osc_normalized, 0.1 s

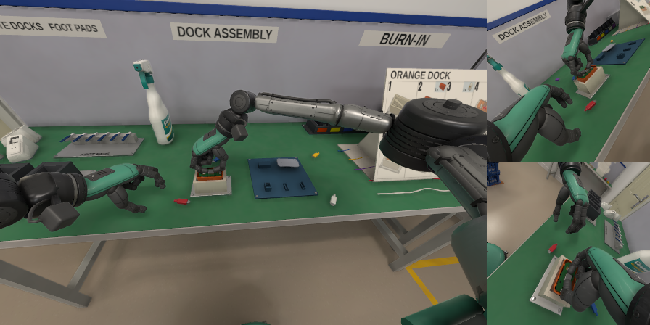R 503 -17 60, -5 -4 -100, 16 99 -4, 4, tips 17 32 107, 18 59 108, 6 44 69, -10 41 62, -21 40 56. L 450 137 59, 15 -31 -94, -77 56 -31, 52, tips 15 -13 124, 24 -80 125, 6 -81 125, -10 -40 66, -21 -39 59. Base. Head -14 33. Camera 144 -21 393, 74 -20 -64, -23 -97 3

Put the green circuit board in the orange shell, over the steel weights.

[0.000, 0.000, 0.000, 0.000, 0.000, 0.000, 0.87, 0.000, -0.006, 0.000, 0.000, 0.007, -0.004, 0.000, 0.000, 0.000, 0.000, 0.000, 0.000, 0.000, 0.000, 0.000, 0.000, 0.000, 0.000, 0.000, 0.000, 0.000, -0.09, 0.000, 0.000, 0.000, 0.000, 0.000, 0.000, 0.000, 0.000, 0.000, 0.000, 0.000, 0.000, 0.000, 0.000, 0.000, 0.000, 0.000, 0.000, 0.000, 0.000]
